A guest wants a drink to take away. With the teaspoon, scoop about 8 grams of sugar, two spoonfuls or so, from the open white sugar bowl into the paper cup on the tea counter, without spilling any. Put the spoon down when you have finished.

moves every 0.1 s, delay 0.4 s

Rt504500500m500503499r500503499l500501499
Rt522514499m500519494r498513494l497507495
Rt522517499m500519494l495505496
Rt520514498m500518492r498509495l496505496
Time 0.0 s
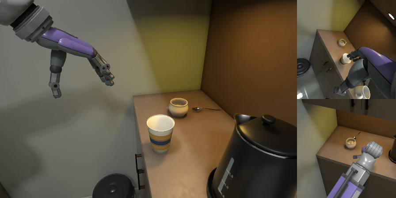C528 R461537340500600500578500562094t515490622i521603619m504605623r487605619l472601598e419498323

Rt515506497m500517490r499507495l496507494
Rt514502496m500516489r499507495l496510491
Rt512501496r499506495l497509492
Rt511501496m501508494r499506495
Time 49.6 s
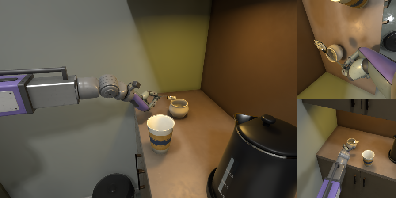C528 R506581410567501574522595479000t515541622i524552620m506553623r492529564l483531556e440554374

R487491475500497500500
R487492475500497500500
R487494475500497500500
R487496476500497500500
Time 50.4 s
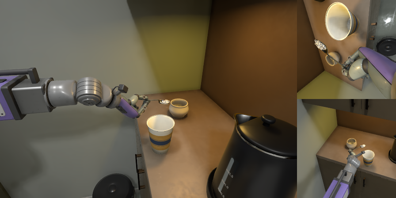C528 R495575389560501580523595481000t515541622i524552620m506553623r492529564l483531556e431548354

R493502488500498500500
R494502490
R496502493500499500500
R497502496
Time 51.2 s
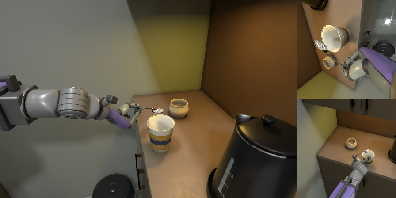C528 R489576377556501583524595483000t515541622i524552620m506553623r492529564l483531556e426549341

hold
hold
R499500500
hold
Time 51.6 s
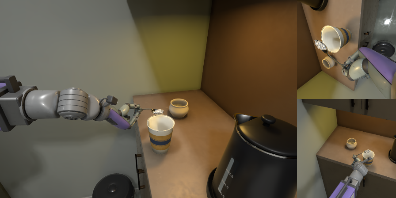C528 R489576377556501583524595483000t515541622i524552620m506553623r492529564l483531556e426550341

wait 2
R500497500503500503500
R500494500507500506500
R501491499511500509500
R501489499513500511500t500510496i498494498m500496499
R501487499514500512500m500497499
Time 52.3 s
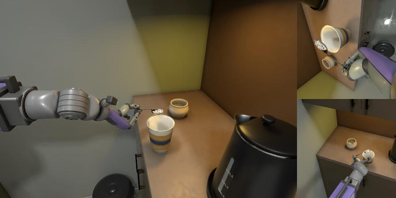C528 R489576377556501583524596483000t515541622i524552620m506553623r492529564l483531556e426550341

R500487499515500513500t500511495i498493497m500496498
R500488499515500513500t500513494m499495497
R500488499515500512500i499493497
R500487499514500512500
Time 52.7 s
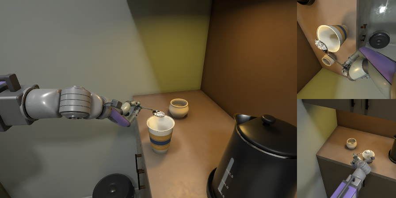C528 R489573377557496582509600499000t515541622i523552620m506552623r492529564l483531556e429547338

R501487499515500512500
R502489499515501511500t501510496i498494498m500496498
R503491498516503509500t501512495m500495498
R504492496517505507500t500508497i499495498m500497499
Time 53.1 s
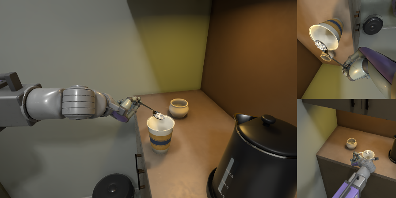C528 R489567376559489580488597522000t514541621i524552620m506552622r492529564l483531556e435545333

R505493495517506506500i499494498
R505494495517507505500t501510496m500496498
R505494495517508505500t500508496i499495498
R505494496517508504500t501509496
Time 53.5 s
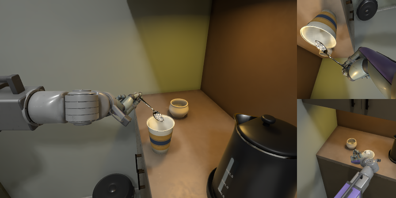C528 R491563376563481575477588542000t514541621i523552620m506552623r492529564l483531556e437545330

R505495496517509504500m499497499
R505495496516511503500i498496499
R505495496514513503500
R506495496513514502500t501511495i498495498m500495497
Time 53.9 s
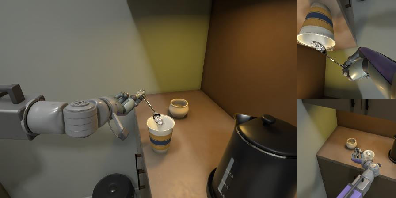C528 R493560373573470562476573564000t514541622i524551620m507552623r492529564l483531556e437550328

R506495496513514502500t501513495i499494498
R506496496513514502500m500495497
R505496496513513502500
R504496497511511502500t501513495m499494498
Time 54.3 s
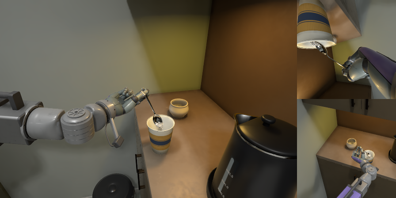C528 R496557371583463541484555582000t515541621i523551620m506553623r492529564l483531556e433555330

R503497498508509501500
R502498499t501511496i498496499m499495498
Rt501509497i499497499m499496498
R500499499500500500500
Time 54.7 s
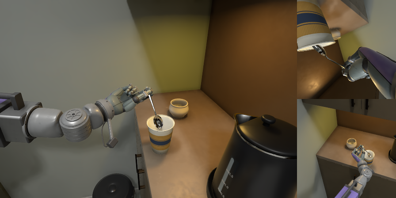C528 R500556368591460515501537593000t515541622i524550620m507553623r492529564l483531556e427559336

hold
hold
R499500500
hold
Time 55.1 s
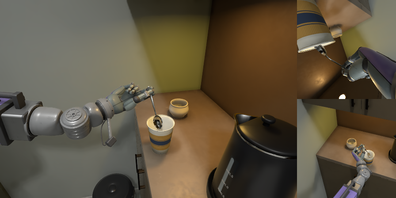C528 R500555368591460509505534594000t514540622i524551620m506552623r492529564l483531556e427559337

hold
hold
R499497500499498500500
R498495500498496500500
R497493501496492500500
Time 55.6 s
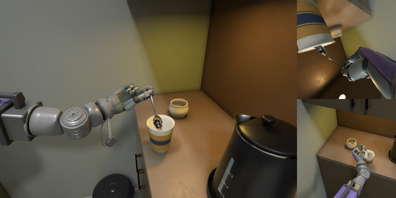C528 R500555368591460509505534594000t514540622i524551620m506552623r492529564l483531556e427559337

R495490502494489499500
R494488502493486499500
R494488502491485498500
R495490501489486497500t501510496
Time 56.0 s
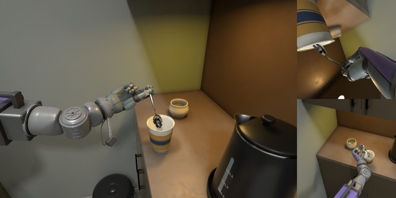C528 R500554368590461516499537593000t514540622i524551620m506552623r492529564l483531556e428557335

R496494500487488496500t502512495i498496498m500495497
R497498499485491494500t502513494i498495498m500494497
R497501498484493492500t502511495m500495497
R496504496484494491500t501508497i499495499m500496499
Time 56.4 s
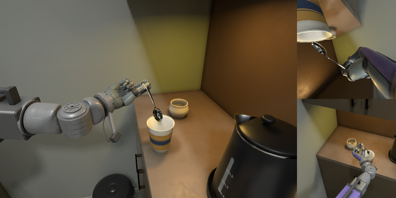C528 R497550370585461536484547587000t514540622i524551620m506552623r492529564l483531556e431553331

R496506495484494491500
R496507494484494491500m499496498
R495508493483493491500t501510496
R495510491483493492500
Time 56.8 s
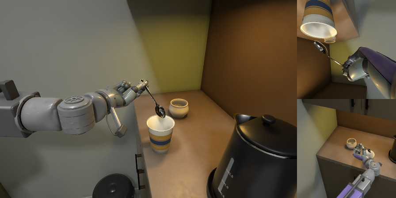C528 R495550370575464555479566572000t515541621i523552620m507552622r492529564l483531556e436547326

R495510490484493492500t501511496
R495511489484492492500t501512495i499495498m500495498
R495512489484491492500t502514494i498494498m500494497
R495513487484491493500
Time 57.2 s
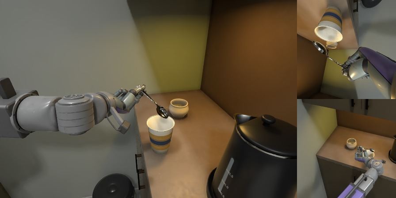C528 R493554368565469570484584552000t515541622i524551620m506552623r492529564l483531556e437545323

R495513486484491493500i498493497
R496513485484491493500
R496513485484490493500
R497513484485490493500
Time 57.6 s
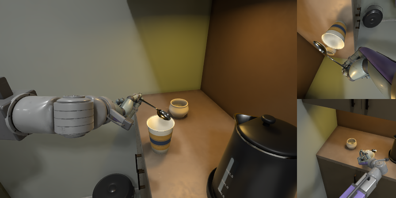C528 R491559363552479583490595530000t515541621i524551620m507552622r492529564l483531556e439543319

R497513483485490494500
R498514482485489494500
R499513483485489494500
R500511484486490495500
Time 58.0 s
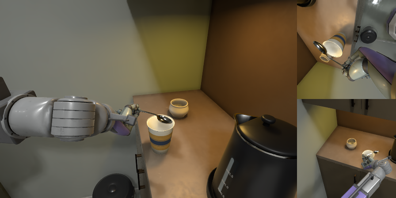C528 R489566357538495592498600507000t515541621i524551620m507552622r492529564l483531556e442542315

R500509486488491496500
R500507490491493498500t501511496i498495498m499495498
R499504494495496499500t501510496m499496498
R499501497497498499500t501509497i499496499
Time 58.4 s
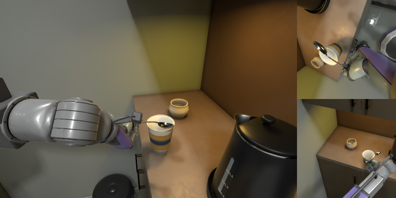C528 R488572350524512596508599486000t515541621i524551620m507552622r492529564l483531556e445541312

R500500499
Ri499494498m500496499
hold
hold
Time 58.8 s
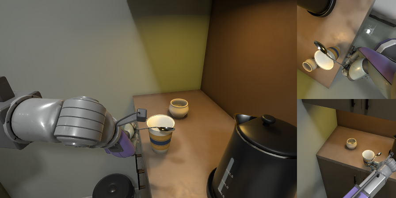C528 R487575346516522596513596476000t515541622i523552620m506552622r492529564l483531556e448539310

R499501499499499500500
R500502496497497499500t501510496i498497499
R502504492494495498500
R503506489491493498500
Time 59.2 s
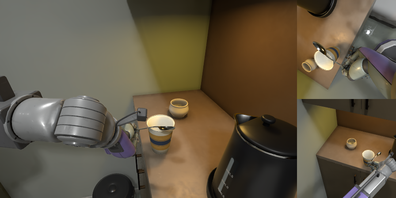C528 R488576346516522596513596476000t515541622i524551620m507551623r492529564l483531556e448539310

R504508487489490498500
R504509485487488497500
R506510485486487497500
R507509486486488498500t502510496i499494498m499496497
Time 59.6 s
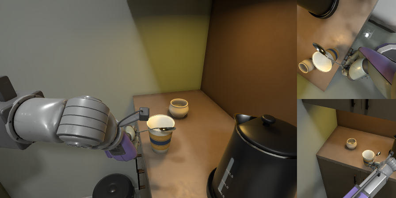C528 R488577343511528595516594470000t515541622i523551620m507551623r492529564l483531556e449539309

R509509487486488499500t502512495m499495497
R510508488487487499500
R512507489487487499500t502513495i499494498
R512507491487487500500
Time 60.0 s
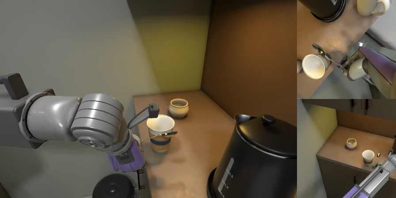C528 R490582337496545589526587457000t515541622i523551620m507551623r492529564l483531556e455538309

R514507493487487500500t502512495m499495498
R515507495487487501500
R517507497487487501500t501512495i498494498m500494497
R518507499487487502500m500494497
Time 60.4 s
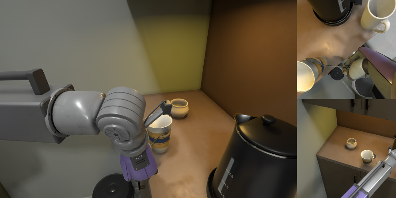C528 R494586331481561577536577448000t515544621i524550620m506550622r492529564l483531556e464537310

R520507501487487502500
R521508504487487503500
R522509507487487504500t500508497i499496499m500496499
R523509510488487504500t500506498i499497499m500497499
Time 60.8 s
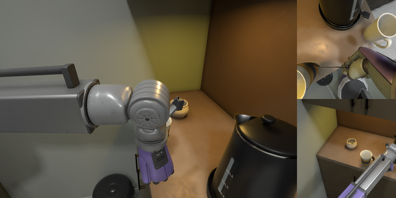C528 R502591329465575557547566441000t516545621i524550620m506550622r492529564l483531556e478536317

R522510511489488504500t500504499i499498500m500498499l501500502
R519511510490490504500r500501500
R513511508493493503500l501500503
R508510505495496502500m499497499r500501500
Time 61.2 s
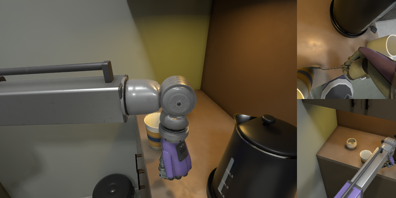C528 R510594330454580537554559440000t516545621i524549619m506550623r492529564l483531556e488538325

R504507503498498500500
R501504501
R499502500l501500502
Rt500504498i500499500m500499499r499500500
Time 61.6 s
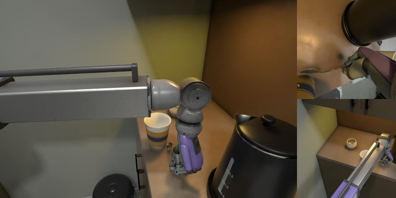C528 R517599333445581520559554440000t516544622i523549619m506550623r492529565l483531558e500542336

Ri500499500r499500502l501501504
Rr500500503l500501505
Rt501505498m500498499r500500502
Rt501506498l501500502
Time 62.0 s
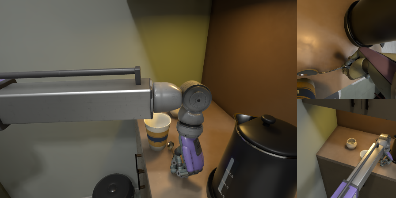C528 R517601334445582519559554440000t515543622i524550620m506550623r492530566l483530559e501545338

R499498500i499498499r500500498l501500500
hold
Rm500497499r500500497
Rt501507497i499497499m500496498r500500496l501500499
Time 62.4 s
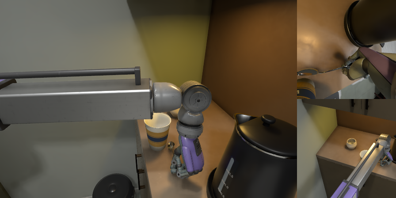C528 R517601334445582519559554440000t515543621i524551620m506550622r492530570l482531563e501545338

Rt501508497l501500497
Ri499496499r500499496l501500497
Rt501506497i499498499m500498498r499500498l500500499
Rt500498499i500504501m500506500r499500503l500501504
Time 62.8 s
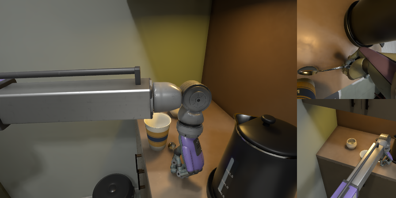C528 R517601334445582519559554440000t515544622i524551620m506550623r492530569l483531562e501545338

Rt500488500i500512502m500513500r499502510l500500505
Rt500486501i500513503m500515501l500501510
Ri500510502r500501507
Ri500509501r500501503l500501503
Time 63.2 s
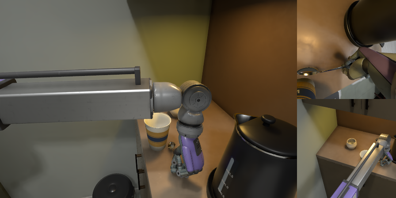C528 R517601334445582519559554440000t515544621i524552620m506551622r492529567l482531559e501545338

Ri500509501r500500502l500501502
R499500499t500499500i501510501l500501502
Ri501511501
Ri501512500l500500502
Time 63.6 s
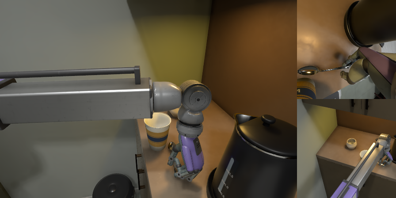C528 R517601334445582519560554440017t515531622i523560622m506566623r492531577l482531568e501544338

R499499499i501512500
R499496499i501513500
R498488499
R496480500i501508501
R490471500i500498501
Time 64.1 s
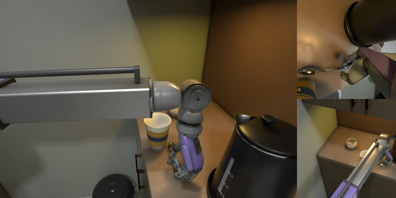C528 R517601334445582519560554440020t515530622i523562622m506566623r491531579l482532570e501544338

R483464500i500493501
R479459500i500493500
R476459500i500495500
R479465501
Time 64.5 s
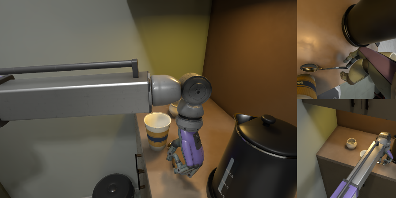C528 R516593334445582519559554440026t515529622i524574623m506566623r491531579l482532571e499538338

R485475500
R491486500500500501500
R496494500
hold
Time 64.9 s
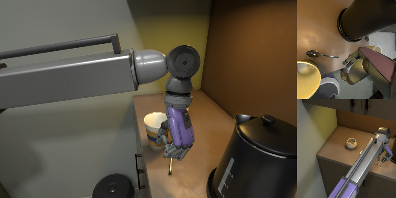C528 R508579334446582519560553440023t515529622i524567623m506566623r491531579l482532571e492527338

hold
hold
hold
hold
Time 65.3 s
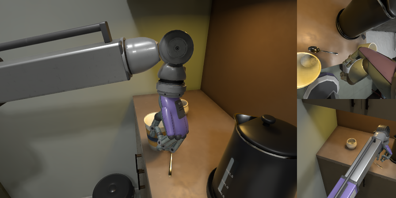C528 R505574334445582519559554440022t515529622i524566623m506566623r491531579l482532571e488521338

Rt500496501i500506500m500497498
Rt499484502i497518500m499488493
Rt500471502i496529498m499477479
Rt500470499i493530495m500476471
Rt500476498m501486475
Ri496509497m501493484
Ri498503499
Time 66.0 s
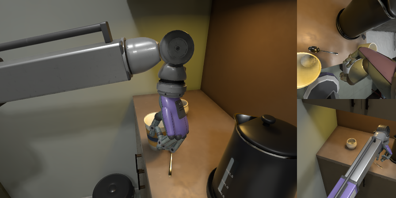C528 R505574334445581519559554440034t515520624i523578624m505558618r491531579l482532571e489521338

hold
Rt500501500i499498501
R501499503500499499500t501505500i500495502
R504499508500499498500t501508499i500492502
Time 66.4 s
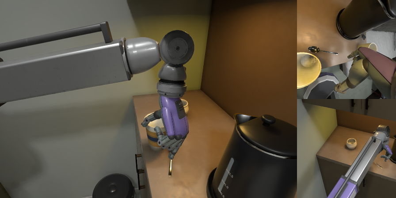C528 R505574334445581519559554440063t515492623i516602619m506538590r491531579l482532571e489521338

R507498515500498496500t500510499i500491502m500500499
R511497521499497494500t500509499i500491499
R513496528499496493500t500510493i500491494
R515495532499496492500t500509490i500493493
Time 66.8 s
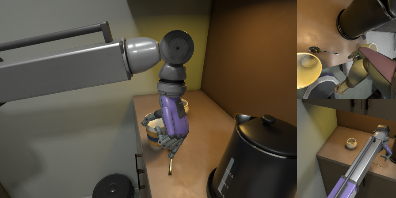C528 R506574335446582518560553441057t515495622i515598620m506537588r491531579l482532571e489521339

R515494533500496492500t500502497i500495493
R515494532500496491500t500502496
R513495529500496492500t500504498i500497500m500499500r500500499l501500500
R511496525500496493500t498502497i500500499
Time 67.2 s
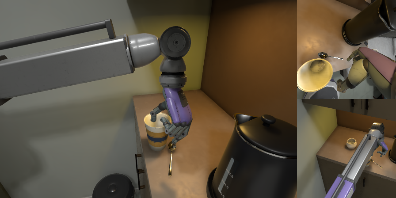C528 R510573345452586515567547443040t515507618i515587618m506537587r491531579l482532571e489520346

R508497518500497495500t500500498
R504498511500499496500t500499499l500501501
R501499505
R499499501500500499500
